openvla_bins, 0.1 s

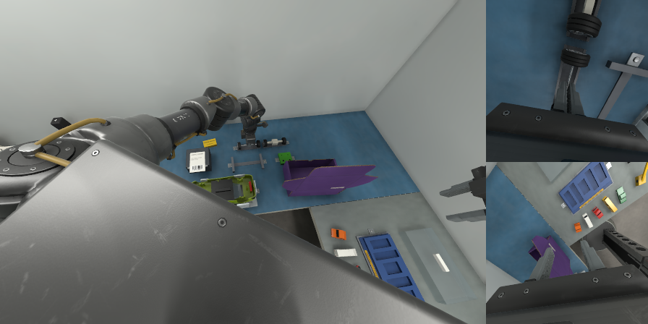R 510 105 397, 0 48 88, -30 83 -46, 52. L 34 -101 937, 0 48 87, 13 87 -48, 2. Base. Camera 1618, 0 -49 -87

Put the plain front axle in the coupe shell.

128 128 128 128 128 128 121 128 126 125 128 128 128 0 128 128 128
